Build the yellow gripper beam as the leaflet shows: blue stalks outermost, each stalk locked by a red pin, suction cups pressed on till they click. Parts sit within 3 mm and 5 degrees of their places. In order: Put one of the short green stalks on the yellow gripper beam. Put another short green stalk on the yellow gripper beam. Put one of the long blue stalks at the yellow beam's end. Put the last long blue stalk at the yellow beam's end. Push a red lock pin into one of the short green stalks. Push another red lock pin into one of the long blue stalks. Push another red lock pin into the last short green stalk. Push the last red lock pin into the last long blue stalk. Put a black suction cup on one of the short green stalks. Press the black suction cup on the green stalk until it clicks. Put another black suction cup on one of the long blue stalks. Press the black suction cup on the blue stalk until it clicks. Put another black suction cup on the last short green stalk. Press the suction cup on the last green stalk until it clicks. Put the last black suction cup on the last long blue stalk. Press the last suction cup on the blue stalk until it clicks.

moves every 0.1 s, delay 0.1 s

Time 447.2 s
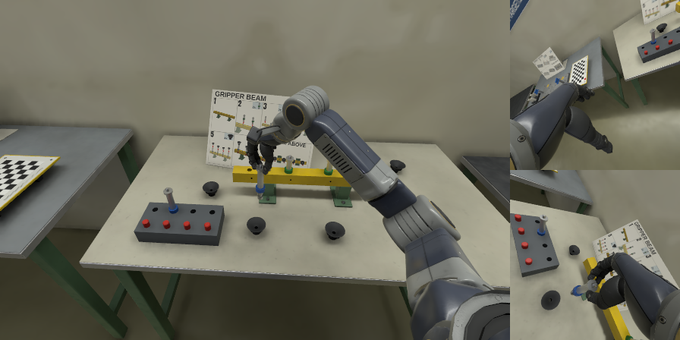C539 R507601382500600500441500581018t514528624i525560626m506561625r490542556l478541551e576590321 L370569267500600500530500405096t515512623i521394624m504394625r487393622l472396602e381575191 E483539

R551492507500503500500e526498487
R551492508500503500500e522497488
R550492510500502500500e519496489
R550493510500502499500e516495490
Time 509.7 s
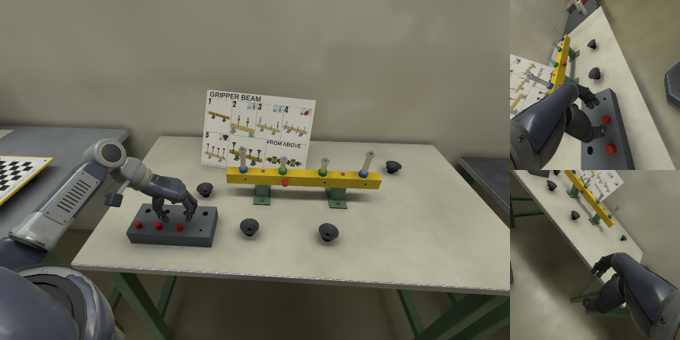C539 R625608282500600499471501596052t515513625i524580626m506580625r490540566l479539560e613604203 L445631361499600500402499479040t515481625i523425626m506426625r490460566l478460559e394596289 E524539

L498515499i500506500m500504500
L498514499t500495500i500506500m500504500
L499513498t500496500i500506500m500504500
L500511499t500496500i500506500m500504500
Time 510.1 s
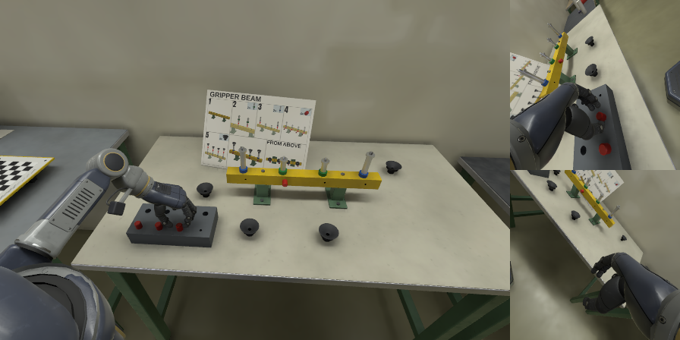C539 R625608282500600499471501596052t515513625i524580626m506580625r490540566l479539560e613604203 L444637361500600500402500479026t515473625i523433626m506431625r490460566l478460559e395600287 E524539

L500507499t500496500i500506500m500504500
Lt499496500i500506500m500504500
Lt499496500i500506500m500504500
Lt500495500i500506500m500504500
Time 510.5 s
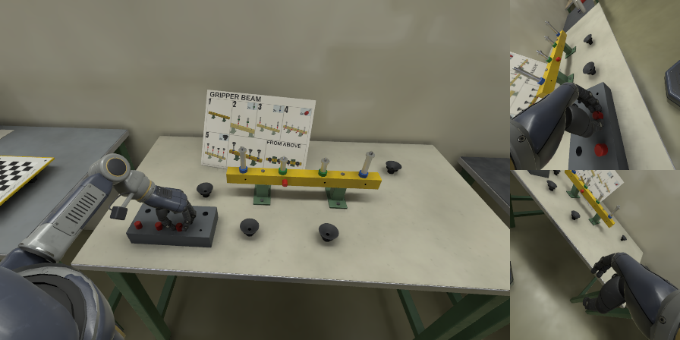C539 R625608282500600499471501596052t515513625i524580626m506580625r490540566l479539560e613604203 L444639361500600500402500479015t515469625i524441626m506436625r490460566l478460559e396601287 E524539

Lt500495500i500507500m500505501
Lt500500499i500501499m500505500
Lt501495498i499504498m500501499
Lt501487496i499506497m500503497r500500499l501500499
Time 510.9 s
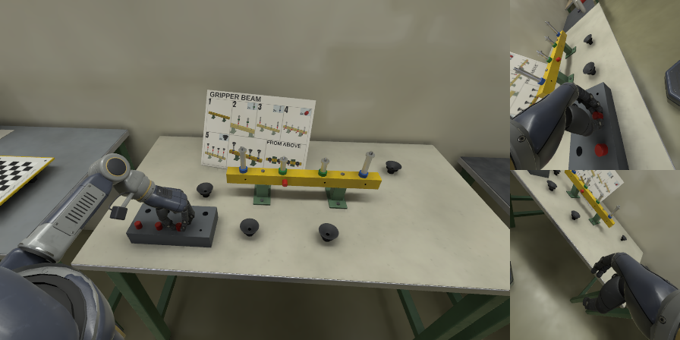C539 R625608282500600500471501596052t515513625i524580626m506580625r490540566l479539560e613604203 L444639361500600500402500479012t515468625i524443626m506440626r490460566l478460559e396601287 E524539

Lt502484496i499507498m500504498r500500497l501500497
hold
Li498508498m499506498r500500497l501500498
Lt501488496r500500497l501500498
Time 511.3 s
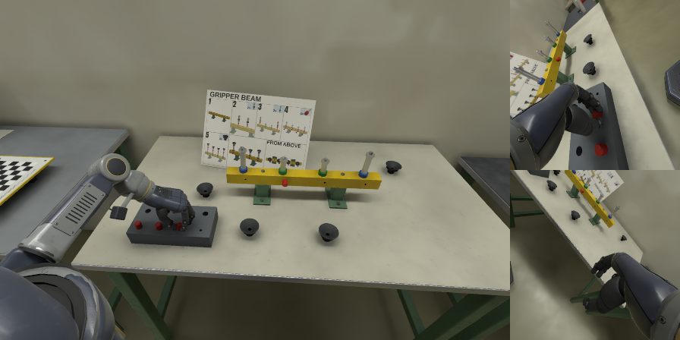C539 R625608282500600500471501596052t515513625i524580626m506580625r490540566l479539560e613604203 L444639361500600500402500479009t515465624i524444626m507438625r490460563l479460556e396601287 E524539

Li498508497m499507497l500500498
L499500501t502487496r500500497l500500498
Ll500500498
L499499500t502485495i498508497r500499497l500499498
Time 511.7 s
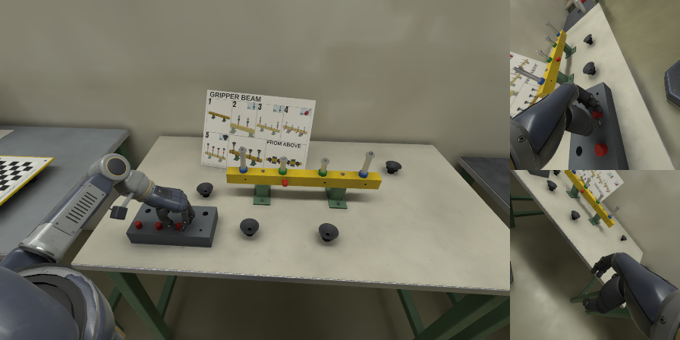C539 R625608282500600500471500596052t515513625i524580626m506580625r490540566l479539560e613604203 L444639361500600499402500479009t515466624i524444626m506439625r490460559l479460554e396600287 E524539

Lt502483495i498509497m500507497l500499498
Lt502482494m500508496
L500493500i497510496r499499499l500499499
L500481500t502483494e495489504
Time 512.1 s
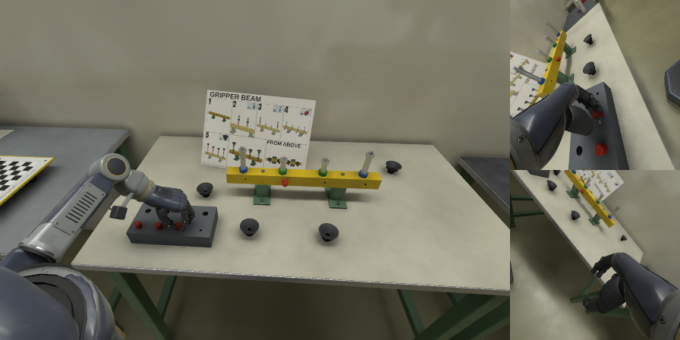C539 R625608282500600500471501596052t515513625i524580626m506580625r490540566l479539560e613604203 L444638361500600500402500479008t515465624i525444626m506439625r490459557l478459552e396600287 E524539

L500472500r500499499
L500467499
L506468499502501501500
L517470500505503502500r499499499
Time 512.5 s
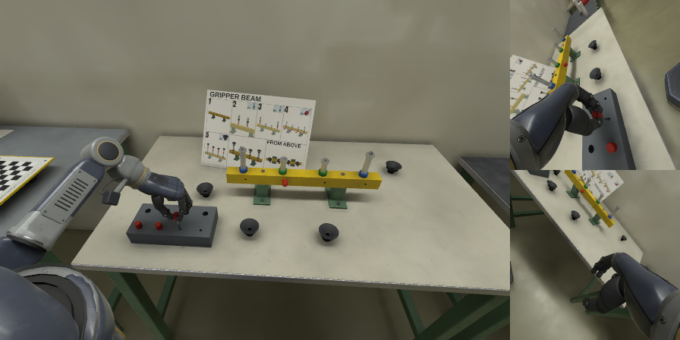C539 R625608282500600499471501596052t515513625i524580626m506580625r490540566l479539560e613604203 L445625361500600501402500479008t514465624i524445626m506439625r490458556l478458551e393594290 E524539

L530477500509505504500e500489512
L541488501512506506500e503493514
L549498501514507506500e508498517
L552503501516508506500e512500520
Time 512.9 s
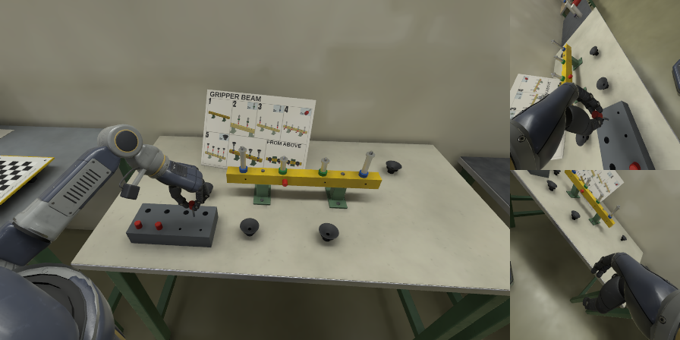C539 R625608282500600499471501596052t515513625i524580626m506580625r490540566l479539560e613603203 L462619363492598518401494488008t514465624i524445626m506439625r490457556l478458551e395591296 E524539

L553506501516508506500
L552506501516508506500
L552506501516508507500
L552507501516508507500
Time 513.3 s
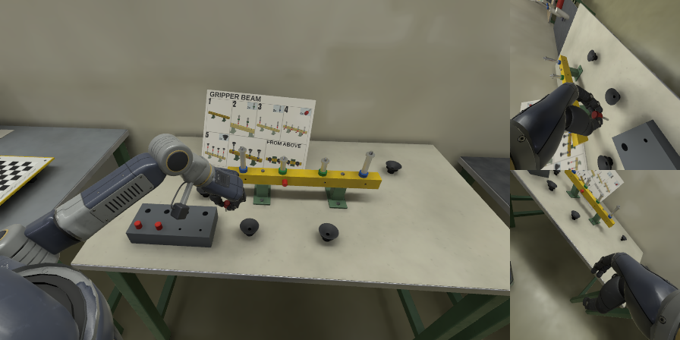C539 R625608282500600499471501596052t515513625i524580626m506580625r490540566l479539560e613604203 L485622365485590542401485498008t514465624i524445626m506439625r489457556l478458551e403591308 E524539

L552507501516508506500e529496531
L552507501516508506500
L552507502516508507500
L551507502516508507500
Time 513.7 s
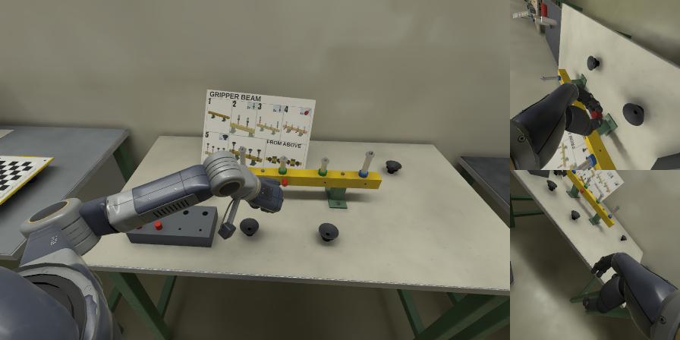C539 R625608282500600499471501596052t515513625i524580626m506580625r490540566l479539560e613603203 L508624367483575564403474505008t514465624i524445626m506439625r489457556l478458551e418589322 E524539

L551508502516508506500
L551508503517508506500
L550508503517508507500
L550508503516508507500e550496513
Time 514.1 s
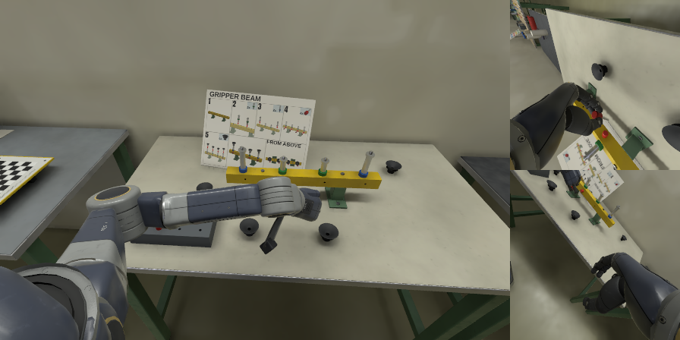C539 R625608282500600499471501596052t515513625i524580626m506580625r490540566l479539560e613603203 L531627369485556582408462509008t514465624i524445626m506439625r489457556l478458551e439590331 E524539

L550508503516508507500
L550508504516508507500
L549509504516508507500
L549508504516508507500
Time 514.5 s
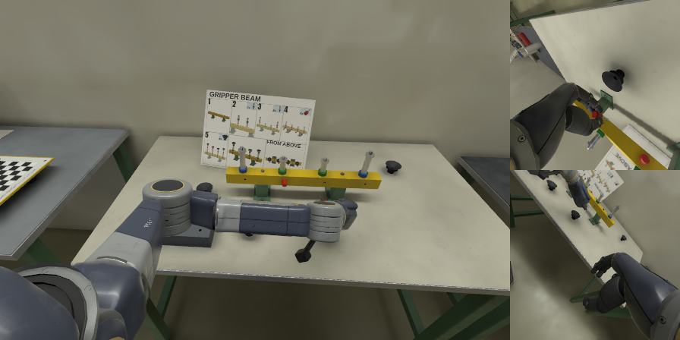C539 R625608282500600500471501596052t515513625i524580626m506580625r490540566l479539560e613604203 L554630372491533594414450509008t514465624i524445626m506439625r489457556l478458551e461589333 E524539

L549508505516508507500
L548508505516508507500t504483494e550497488
L545508507515508506500e547496485
L541506510513507505500
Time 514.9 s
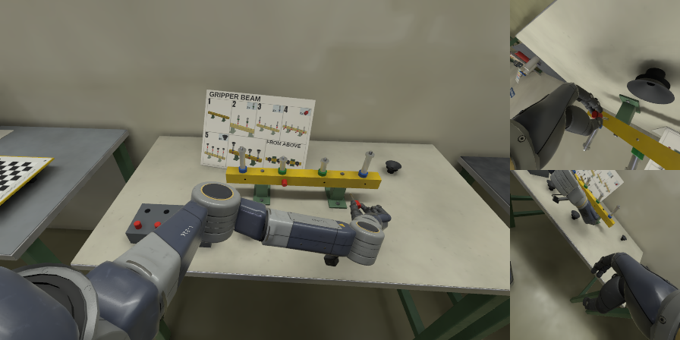C539 R625608282500600500471501596052t515513625i524580626m506580625r490540566l479539560e612604203 L577633374500510600420440506008t514465624i524445626m506439625r489457556l478458551e483588328 E524539

L529505514510505504500
L514503519506503503500
L503501518
L498499510
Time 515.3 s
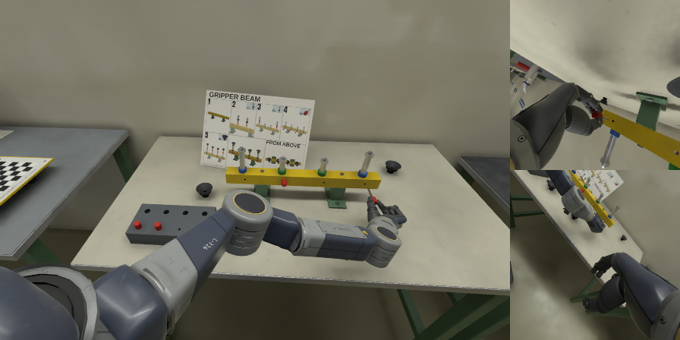C539 R625608282500600500471500596052t515513625i524580626m506580625r490540566l479539560e612604203 L586634381505500600424436504008t514465624i524445626m506439625r489457556l478458551e492588323 E524539

hold
hold
hold
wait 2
L497500500
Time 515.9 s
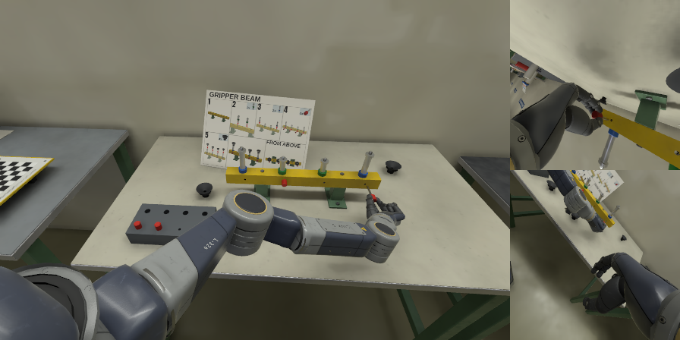C539 R625608282500600500471500596052t515513625i524580626m506580625r490540566l479539560e612604203 L586634381505500600424436504008t514465624i524445626m506439625r489457556l478458551e492588323 E524539

hold
hold
hold
L498499501
L497499503
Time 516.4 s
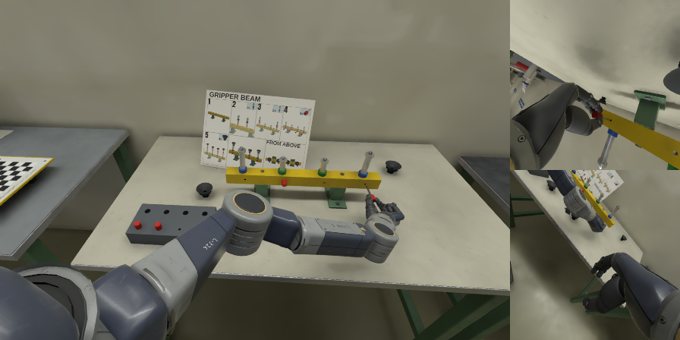C539 R625608282500600500471500596052t515513625i524580626m506580625r490540566l479539560e612604203 L586634381505500600424436504008t514465624i524445626m506439625r489457556l478458551e492588323 E524539

L497499504
L497500503
L497500503
L498499502
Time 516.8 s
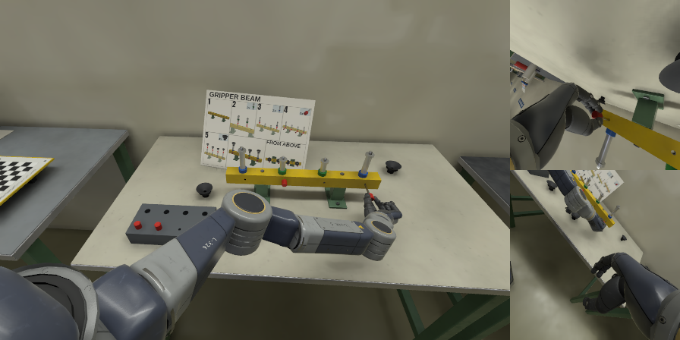C539 R625608282500600500471500596052t515513625i524580626m506580625r490540566l479539560e612604203 L585634383505500600424436504008t514465624i524445626m506439625r489457556l478458551e492588324 E524539

L500498502
L501498502
L500499503
L499499504
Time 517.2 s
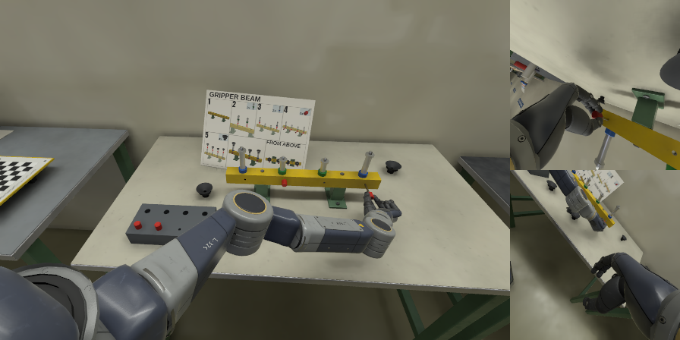C539 R625608282500600500471500596052t515513625i524580626m506580625r490540566l479539560e612604203 L585634385505500600424436504008t514465624i524445626m506439625r489457556l478458551e493588323 E524539

L498499504
L498499505
L499499505
L499499504
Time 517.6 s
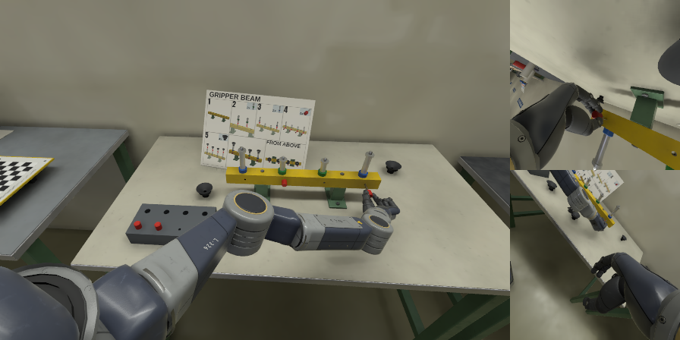C539 R625608282500600500471500596052t515513625i524580626m506580625r490540566l479539560e612604203 L585634387505500600424436504008t514465624i524445626m506439625r489457556l478458551e493588323 E524539

L499499504
L498499505
L498499505
L498499505
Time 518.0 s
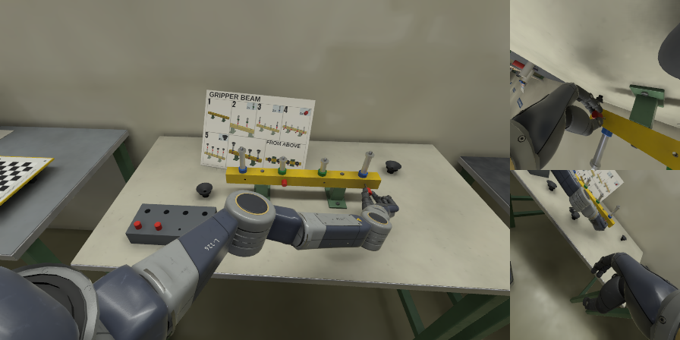C539 R625608282500600500471500596052t515513625i524580626m506580625r490540566l479539560e612604203 L585634389505500600424436504008t514465624i524445626m506439625r489457556l478458551e493588323 E524539

L499499504
L499499504
L499499504
L499499504
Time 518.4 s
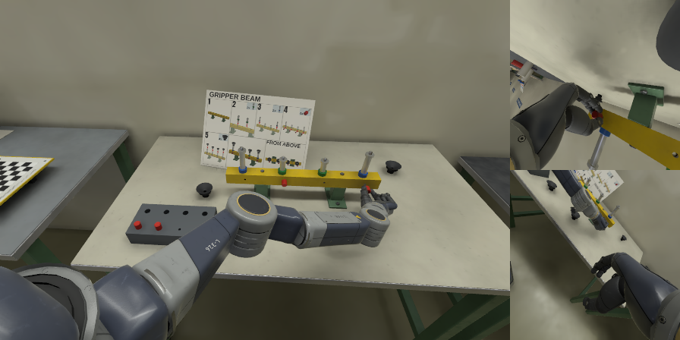C539 R625608282500600500471500596052t515513625i524580626m506580625r490540566l479539560e612604203 L586634392505500600424436504008t514465624i524445626m506439625r489457556l478458551e494588322 E524539

L499499505
L499499504
L499499504
L498499504
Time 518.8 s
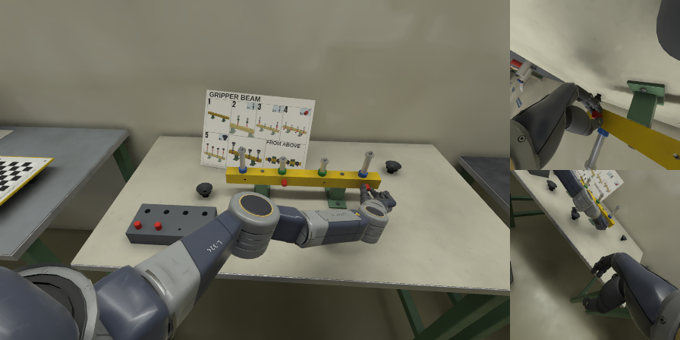C539 R625608282500600500471500596052t515513625i524580626m506580625r490540566l479539560e612604203 L586634394505500600424436504008t514465624i524445626m506439625r489457556l478458551e495588321 E524539

L498499504
L499499504
L499499503
hold
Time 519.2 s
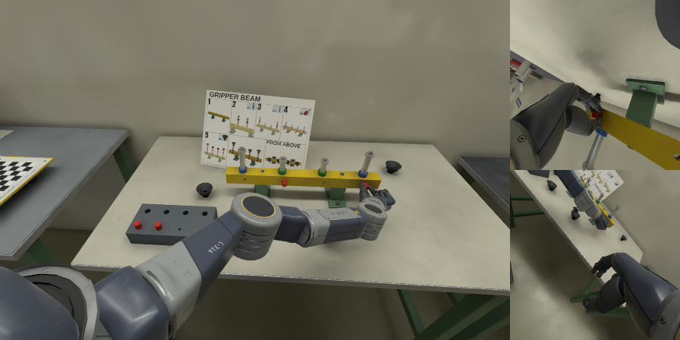C539 R625608282500600500471500596052t515513625i524580626m506580625r490540566l479539560e612604203 L586634395505500600424436504008t515466624i524445626m506440624r489457556l478458551e496588321 E524539

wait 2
L498499502t502491497i499505498m500504498
L498499503t500499500i500499500m500500501
Lt500501500i500498500m500498500
Lt500502500i500497500m500497500
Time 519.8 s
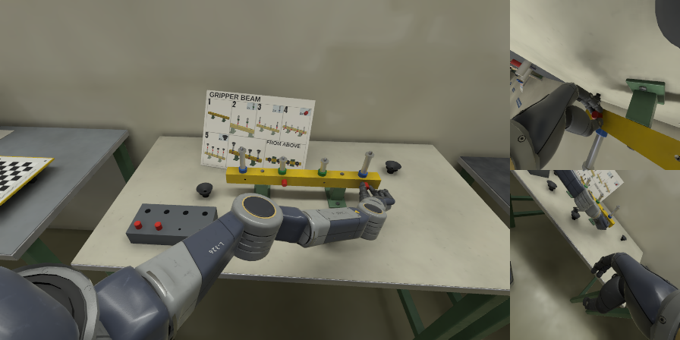C539 R625608282500600500471500596052t515513625i524580626m506580625r490540566l479539560e612604203 L586634396505500600424436504011t514467625i524444626m506439625r489457556l478458551e497588321 E524539

Lt500503500i500496500m500496500
L498498500t500508500i500488500m500492500r500501502l500501502
L498498498t501517500i500482500m500485501r501503503l500501504
L497499495t501518499m500489500r500502506l500501503
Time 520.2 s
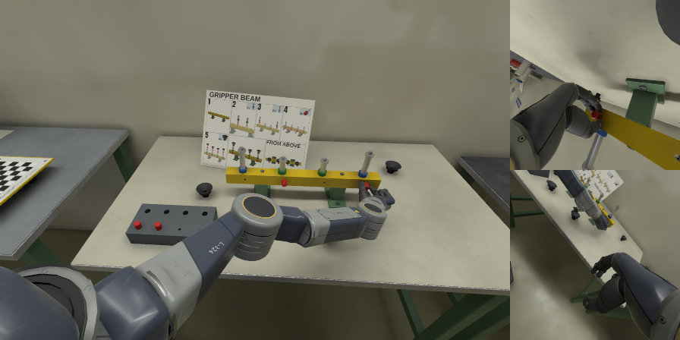C539 R625608282500600500471500596052t515513625i524580626m506580625r490540566l479539560e612604203 L586634396505500600424436504031t515476625i524431626m506429625r490459558l478459553e496588321 E524539

L497499487t500511499m500496500r500501504l501501505
L495499480t500501500i500498500
L486498477497498498500t500497501r500500502l501501503e482499512
L474497478493496497500r500500502e471498517
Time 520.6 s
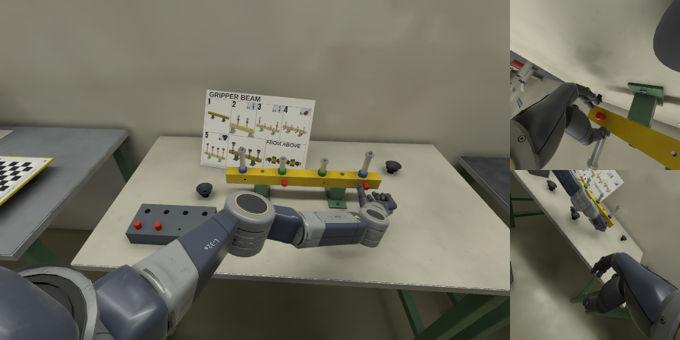C539 R625608282500600500471500596052t515513625i524580626m506580625r490540566l479539560e612604203 L584634389505501600423436505046t515485624i524424625m506425625r490460562l478460558e493588323 E524539

R498499500500501500500 L461495484490495496500t500498500m500499500r500500502l500500501e460500519
L452494490488493494500r500500502l500500501e453500518
R498499499500500500500 L448495493486492494500r500500502
L447495493486492494500
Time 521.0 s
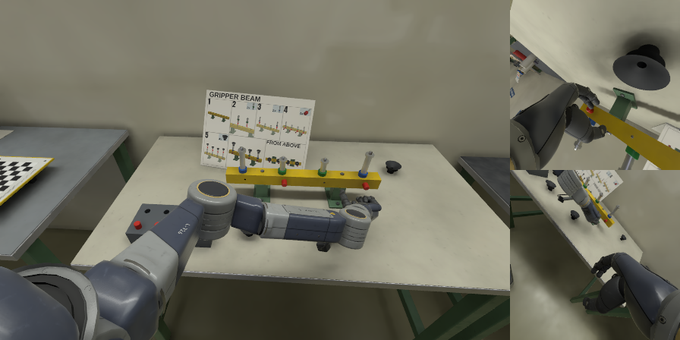C539 R625608282500600500471500596052t515513625i524580626m506580625r490540566l479539560e612604203 L564633382497519598418444508044t515482624i524424626m506424625r490460565l478461559e471588332 E524539

L448494493486492494500
L448494494485492494500e451500503
L447494494485492493500e451499499
L447494494486492494500e451499495
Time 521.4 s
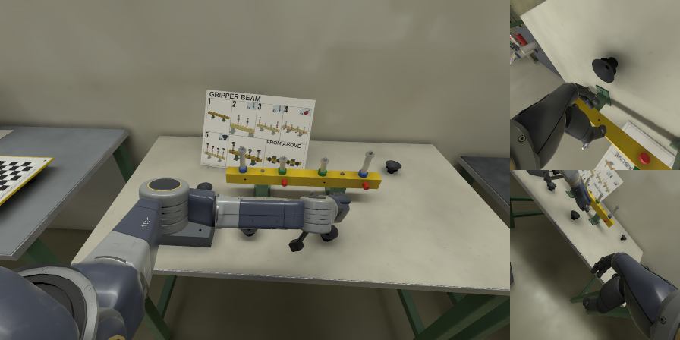C539 R625608282500600500471500596052t515513625i524580626m506580625r490540566l479539560e612604203 L542631379489541591411455510044t515482624i524424626m506424625r490460566l478461559e448588333 E524539

L447495494486492494500e451500491
L447495494486492494500e452499488
L447494495485492494500e453496485
L447494495485492494500
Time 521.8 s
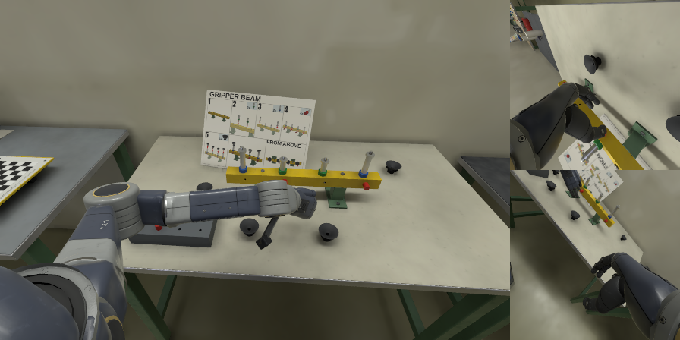C539 R625608282500600500471500596052t515513625i524580626m506580625r490540566l479539560e613604203 L519630375485560578407465508044t515482624i524424626m506424625r490460566l478461559e427588327 E524539

L447495495486492494500
L447495494486493494500
L447495495485493493500
L447495495485492493500
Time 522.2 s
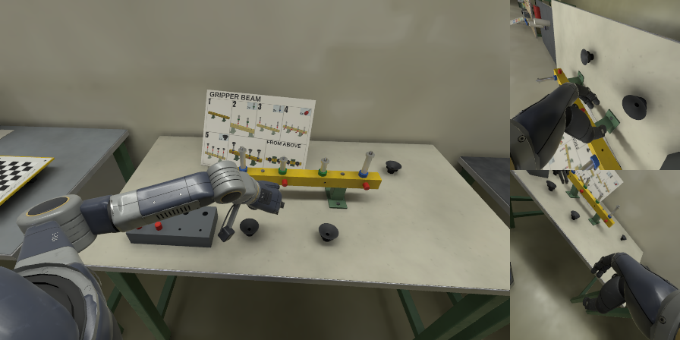C539 R625608282500600500471500596052t515513625i524580626m506580625r490540566l479539560e613604203 L496628372484577562403476504044t515482624i524424626m506424625r490460566l478461559e408587315 E524539

L447495495485492494500e467494469
L446495495486492494500e472494469
L446496495486493494500
L447496495485493494500
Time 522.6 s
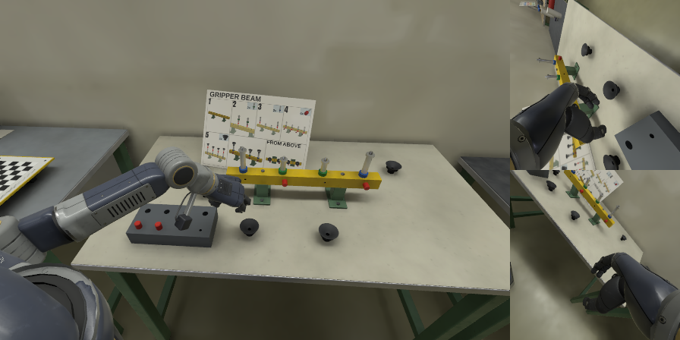C539 R625608282500600500471500596052t515513625i524580626m506580625r490540566l479539560e613604203 L473627369486589543401486498044t515482624i524424626m506424625r490460566l478461559e395586301 E524539

L447496495485492494500
L447496495486492494500
L447496495486493494500e490495482
L448496495485493494500
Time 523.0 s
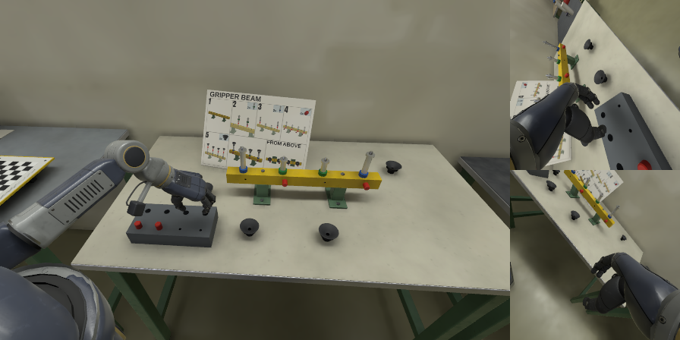C539 R625608282500600500471500596052t515513625i524580626m506580625r490540566l479539560e613604203 L450626365492597521401495489044t515482624i524424626m506424625r490460566l478461559e390586290 E524539

L449498495486493495500
L453501495487494495500
L465508496491495496500
L479513497495497498500e500502498
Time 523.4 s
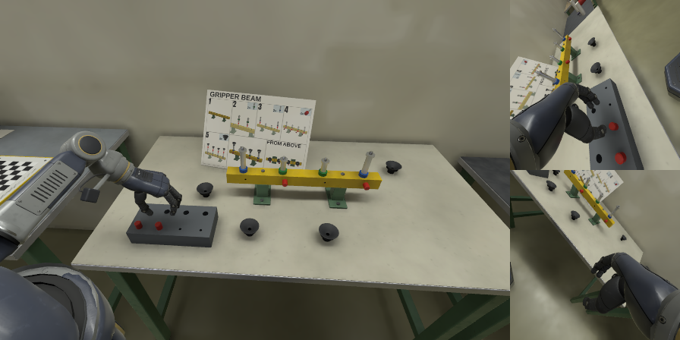C539 R625608282500600499471500596052t515513625i524580626m506580625r490540566l479539560e613604203 L431627363500600502402500480044t515482624i524424626m506424625r490460566l478461559e389586286 E524539

L491510498497499500500e500499500
hold
hold
R500500499 L500499499
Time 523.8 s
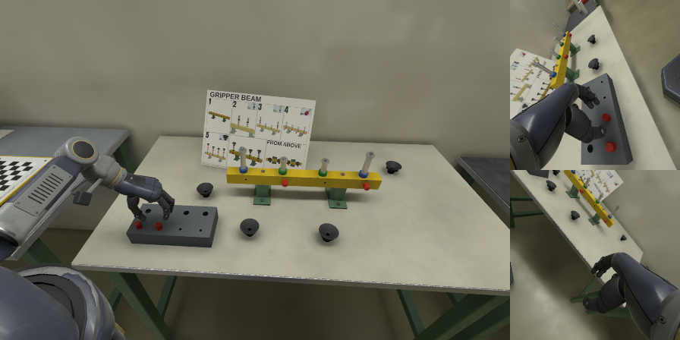C539 R625608282500600499471500596052t515513625i524580626m506580625r490540566l479539560e613604203 L429630362500600500402500479044t515482624i524424626m506424625r490460566l478461559e389586286 E524539

hold
hold
L501499499
hold
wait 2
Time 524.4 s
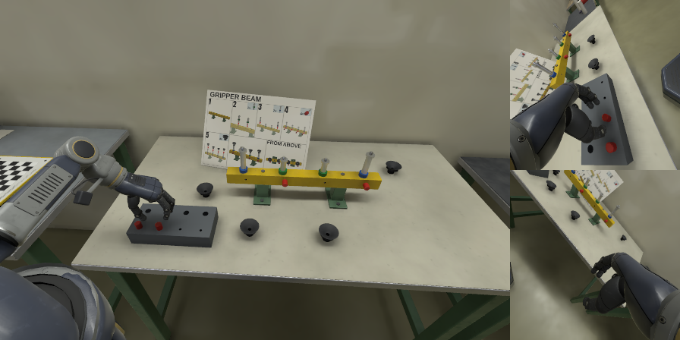C539 R625608282500600499471500596052t515513625i524580626m506580625r490540566l479539560e613604203 L429630362500600500402500479044t515482624i524424626m506424625r490460566l478461559e389586286 E524539

L500506499t500495500i500506500m500504500
L500513499
L500516499i500506500m500504500
L500515499t500496500i500506500m500504500
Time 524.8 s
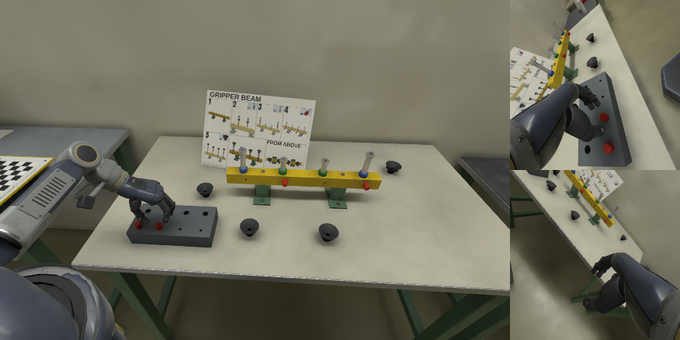C539 R625608282500600499471500596052t515513625i524580626m506580625r490540566l479539560e613604203 L429634362500600500402500479034t515478624i524430626m506428625r490460566l478461559e389588286 E524539

L500513499t500496500i500506500m500504500
L500511499t500496500i499506500m500504500
L500506499t500496500i499506500m500504500
Lt499496500i500506500m500504500
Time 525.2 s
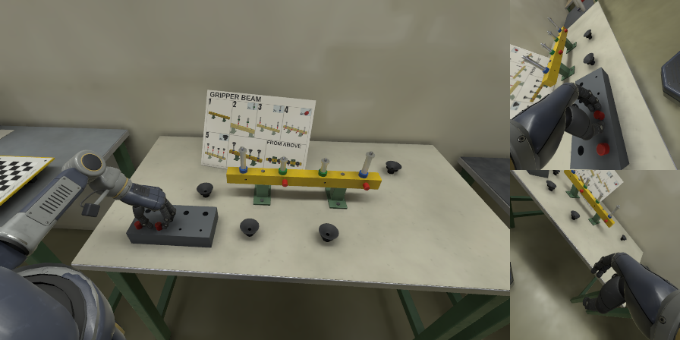C539 R625608282500600499471500596052t515513625i524580626m506580625r490540566l479539560e613604203 L429639362500600500402500479025t516474624i524436626m506432625r490460566l478461559e390591285 E524539

Lt499496500i500506500m500504500
Lt500495500i500506500m500504500
Lt500495500i500501499m500504500
Lt501500500m500504500
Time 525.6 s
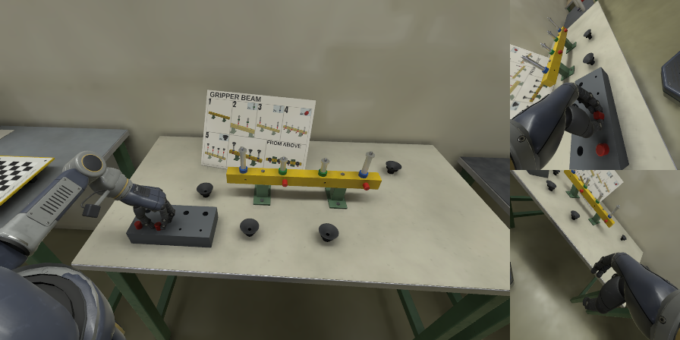C539 R625608282500600499471500596052t515513625i524580626m506580625r490540566l479539560e613604203 L429639362500600500402500479014t515469625i524442626m506438625r490460566l478461559e390591285 E524539

Lm500504500
L500500499t500501500m500504500
Li499500500m500504500
Lm500505500
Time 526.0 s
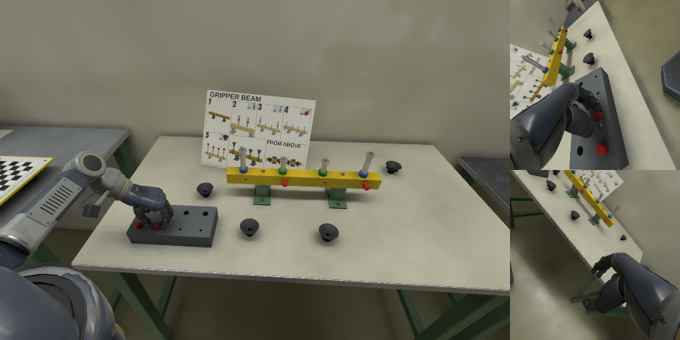C539 R625608282500600499471500596052t515513625i524580626m506580625r490540566l479539560e613604203 L429639362500600500402500479014t515470625i524441625m506443625r490460566l478461559e390591285 E524539

Lt500495499i500501500m500501500
Lt501490497i500503499m500502498r500499499l501500499
Lr500500497l501500497
Lt500490497i499504498m500504497r500500497
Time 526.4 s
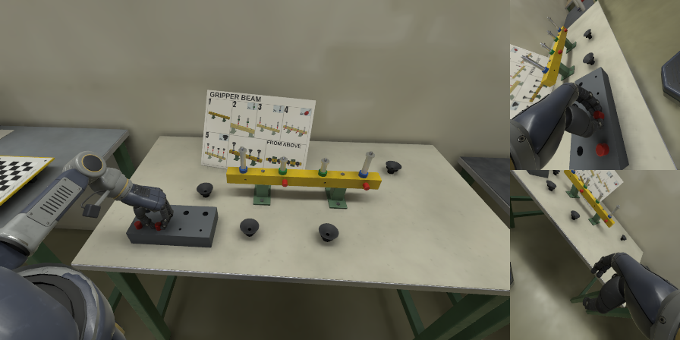C539 R625608282500600499471500596052t515513625i524580626m506580625r490540566l479539560e613604203 L429639362500600500402500479011t515468624i524441625m506443625r490460564l479461558e390591285 E524539

Lt500490497i499506498m500506497r500500497l501500497
Lr500500497
Lt501490497r500500497l500500498
L500497499r500500497l500500498
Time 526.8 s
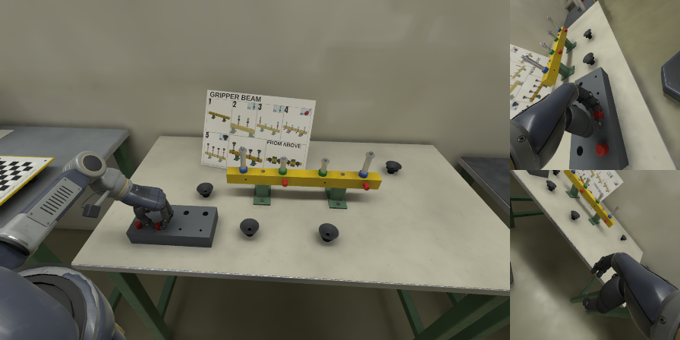C539 R625608282500600499471500596052t515513625i524580626m506580625r490540566l479539560e613604203 L429639362500600500402500479010t515467624i524441625m506443625r490460560l479461555e390591285 E524539

L500487499r500499497l500500498e497492501
L500476499e495487501
L500470499r500499498l500499498e495485502
L502469499501500500500e496485503
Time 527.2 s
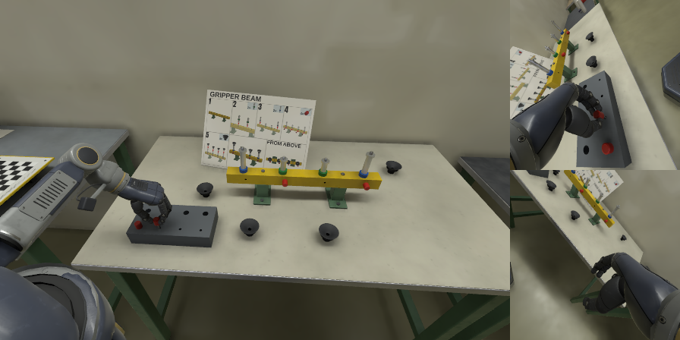C539 R625608282500600499471500596052t515513625i524580626m506580625r490540566l479539560e613604203 L429630362500600500402500479010t515467624i524441625m507443625r490459558l479460553e389586286 E524539

L509469500504501501500
L519472500507503502500r499498499l500499499
L532482501511504503500
L543493501514505504500e501502502
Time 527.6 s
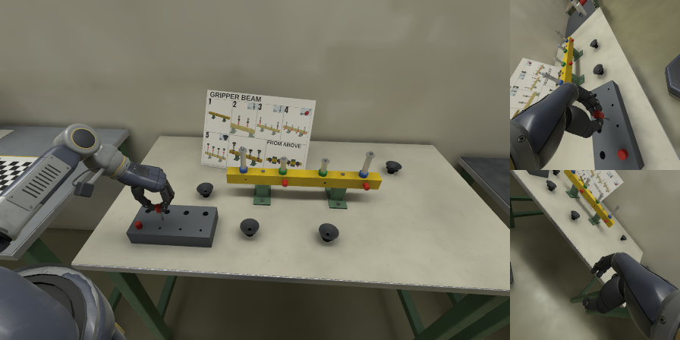C539 R625608282500600499471500596052t515513625i524580626m506580625r490540566l479539560e613604203 L438620363497599510402499483010t515467624i524441625m507443625r490458556l478459551e388583286 E524539

L549500501517506505500e503505505
L550505502518506505500t501489497i499506498l500499500e505507508
L550507502518506505500t501487496i498507497m499506497e507508511
L550507502518507505500t502485495i498508497m499507497e510508516
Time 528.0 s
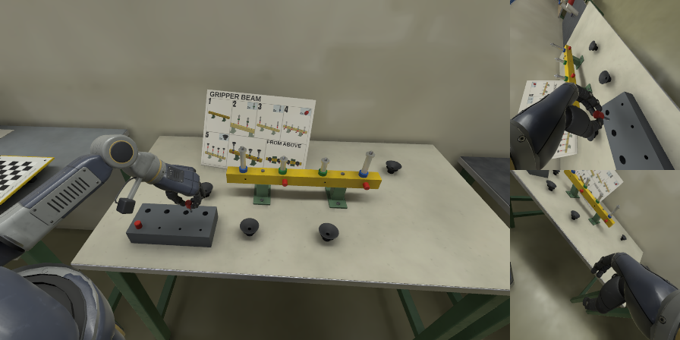C539 R625608282500600499471500596052t515513625i524580626m506580625r490540566l479539560e613604203 L459621366490593536401493491010t515467624i524442625m506443624r490457556l478458551e390585290 E524539

L551507502518507504500t502484495e512508519
L551508502518507504500e515508523
L550508502518506505500
L550508503519506505500
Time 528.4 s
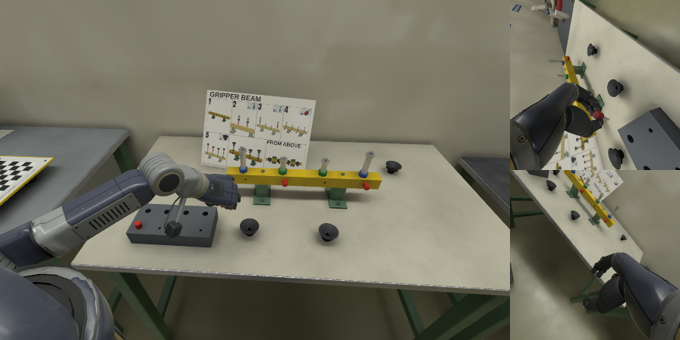C539 R625608282500600499471500596052t515513625i524580626m506580625r490540566l479539560e613604203 L479624368489581558401488498009t515467624i523441625m506443624r490457556l478458551e394587297 E524539

L550508503519507505500
L549508502518507505500
L549509503518506505500
L549510504519506505500
